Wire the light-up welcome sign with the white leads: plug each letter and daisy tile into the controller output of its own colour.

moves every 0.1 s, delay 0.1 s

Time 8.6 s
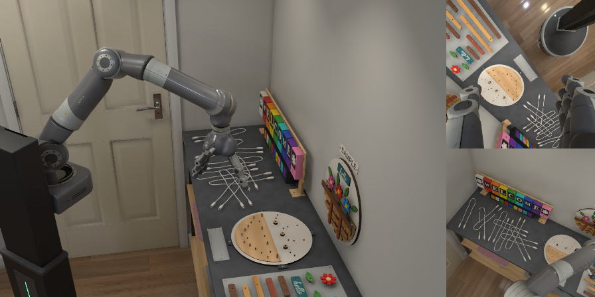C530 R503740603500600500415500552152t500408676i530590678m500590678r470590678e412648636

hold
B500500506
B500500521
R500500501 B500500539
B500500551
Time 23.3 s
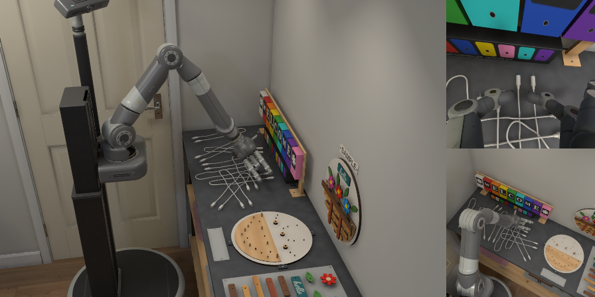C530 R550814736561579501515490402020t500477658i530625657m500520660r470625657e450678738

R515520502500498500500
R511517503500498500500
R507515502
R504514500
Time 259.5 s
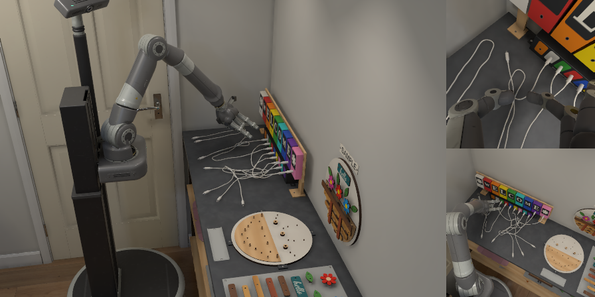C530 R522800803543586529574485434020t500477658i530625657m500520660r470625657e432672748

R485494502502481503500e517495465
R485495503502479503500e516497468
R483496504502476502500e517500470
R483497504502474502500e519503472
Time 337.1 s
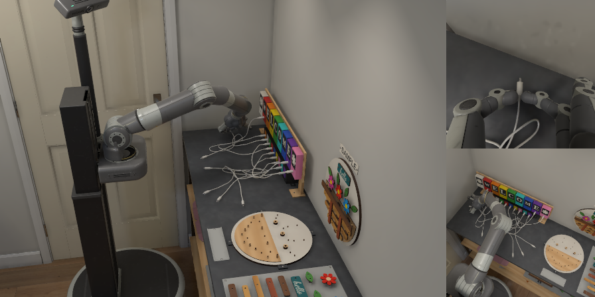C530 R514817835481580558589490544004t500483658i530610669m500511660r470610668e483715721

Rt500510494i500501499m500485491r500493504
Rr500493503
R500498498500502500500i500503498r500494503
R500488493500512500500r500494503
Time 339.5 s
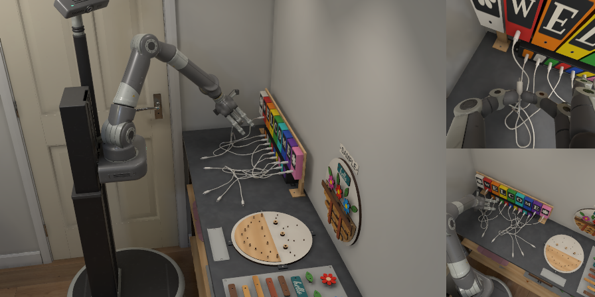C530 R526793808554583514538491408003t500484659i530609669m500511661r470599675e422675759

R536501497499513500500
R536503499499509500500t500521485i500499501r500498501
R532504501500506499500t500519487i500498501m500471478r500498501
R528504501500503499500t500516490i500497502m500475483r500495502
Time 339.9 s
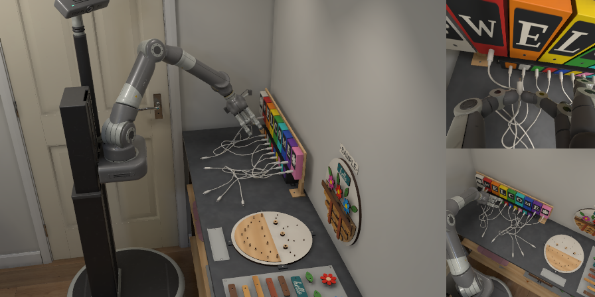C530 R543793806555583500517489402003t500484659i530609670m500511661r470596676e430686769

R518503501500501500500t500513492i500496502m500480487r500493503
R508501500t500511493i500501500m500483489r500496502
Ri500503498r500500501
Rr500503499
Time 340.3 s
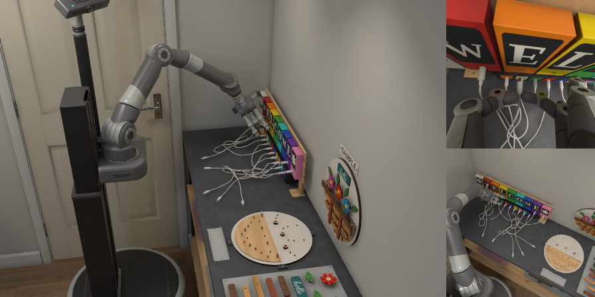C530 R550795806555584499515489402003t500484659i530602674m500510661r470590678e434689769

hold
Ri500499500r500502499
Ri500509493r500516492
Ri500513491r500518490
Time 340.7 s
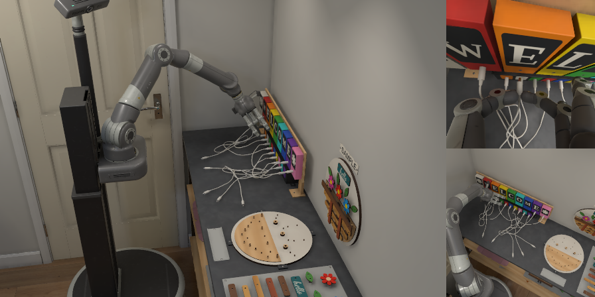C530 R550795806555583499515489402003t500484659i530606672m500511661r470593677e434689769

Ri500516488r500518489
Ri500514489r500517488
Rr500516487
Rr500512490
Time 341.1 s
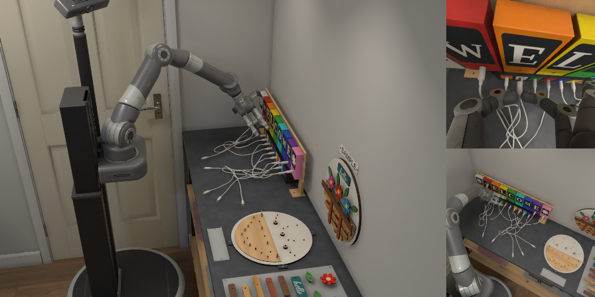C530 R550795806555583499515489402003t500484659i530621660m500511661r470614665e434689769

R500500501
hold
hold
hold
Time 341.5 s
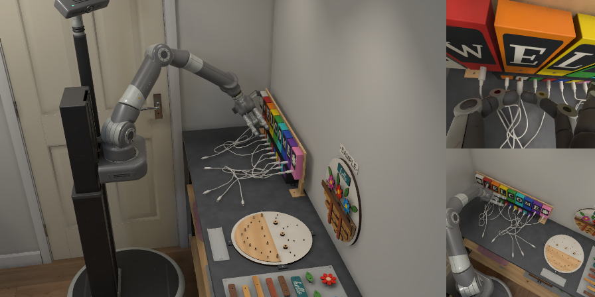C530 R550795807555583499515489402003t500484659i530626656m500511661r470626656e434689770

R506499500
R511499501
R511500502
R508500501
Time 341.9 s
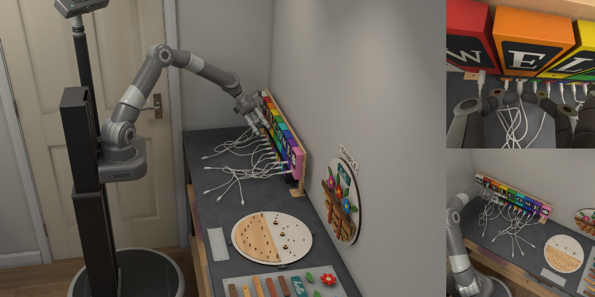C530 R552794807555583499515489402003t500484659i530626656m500511661r470626656e436690770

R505500501
R504499500
R505499499
hold
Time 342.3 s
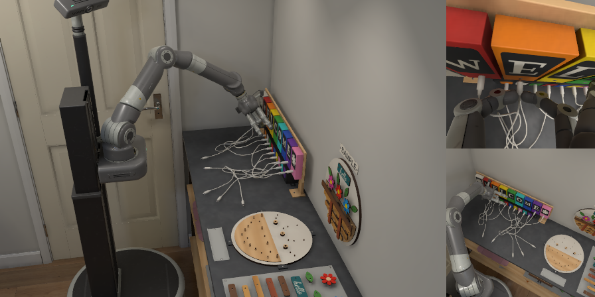C530 R554794807555584499515489402003t500484659i530626656m500511661r470626656e437691770

hold
R504500500
hold
hold
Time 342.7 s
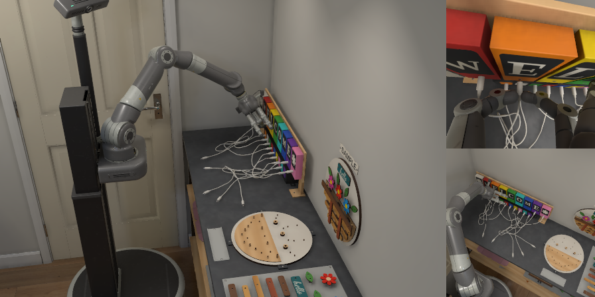C530 R555794807555584499515489402004t500484659i530626656m500511661r470626656e438691769

hold
hold
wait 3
R505499499
hold
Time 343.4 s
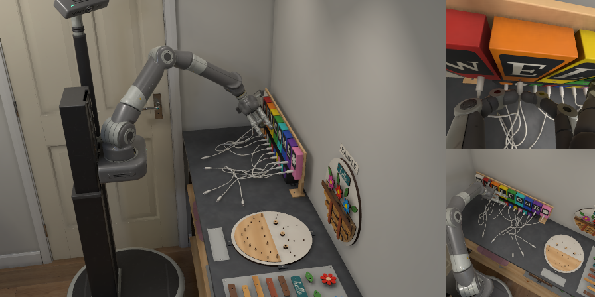C530 R555794807555583499515489402003t500484659i530626656m500511661r470626656e438692769

R504500500
hold
hold
R501500500t500506497m500491495
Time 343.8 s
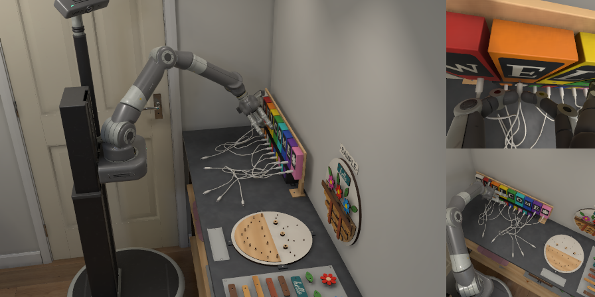C530 R556794807555583499515489402003t500484659i530627655m500511661r470626656e438692770

R500500500t500501500m500499500
Rt500498500m500501500
R500500500500500499500t500497500m500503500
R500502500501500496500t500495500m500505500
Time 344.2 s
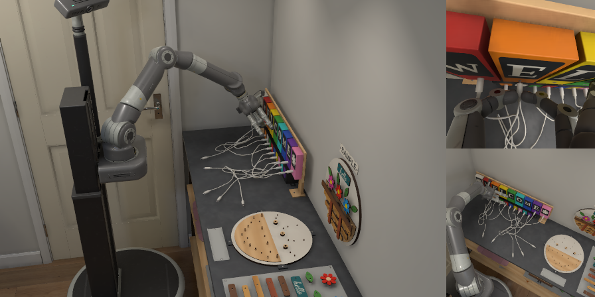C530 R556794807555583499515489402004t500483659i530627655m500511661r470626656e438692770

R499505500502500492500t500492499m500510499
R499507500503501490500t500495499i500499501m500509499r500499501
R499506500503501491500m500506499
R499504499501501495500i500499501
